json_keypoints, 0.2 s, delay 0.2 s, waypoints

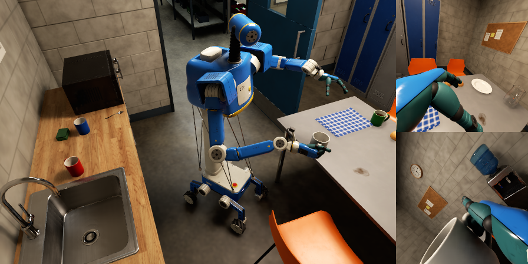R 660 -129 1101, 62 78 -2, 79 -62 0, 0, tips 55 100 78, 22 46 56, 5 45 53. L 567 322 1133, 60 -54 -59, -67 -74 0, 96, tips 15 12 123, 21 -106 124, 4 -106 125. Base. Camera 754 -1200 2034, -49 58 -65, 80 60 -7
{"right": {"points": [585.6, -222.9, 1103.1, 652.0, -122.6, 1101.0, 667.7, -134.9, 1100.9], "thumb": [54.8, 99.9, 78.0], "index": [22.4, 45.8, 55.6], "middle": [5.2, 44.6, 53.1]}, "left": {"points": [495.1, 387.2, 1204.0, 527.8, 278.9, 1133.7, 605.7, 364.8, 1133.2], "thumb": [15.2, 12.0, 123.1], "index": [21.2, -105.7, 124.2], "middle": [4.1, -106.3, 125.3]}, "base": [0.0, 0.0, 0.000]}

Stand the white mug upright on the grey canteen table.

{"right": {"points": [584.0, -223.6, 1103.4, 650.9, -123.5, 1101.3, 666.5, -135.9, 1101.2], "thumb": [54.7, 99.8, 77.8], "index": [22.7, 47.5, 55.1], "middle": [4.7, 46.9, 52.3]}, "left": {"points": [493.7, 385.5, 1204.3, 526.8, 277.7, 1133.2, 604.6, 363.8, 1133.7], "thumb": [15.1, 11.9, 123.1], "index": [21.2, -105.6, 124.3], "middle": [4.0, -106.1, 125.3]}, "base": [-1.4, 23.5, 0.225]}
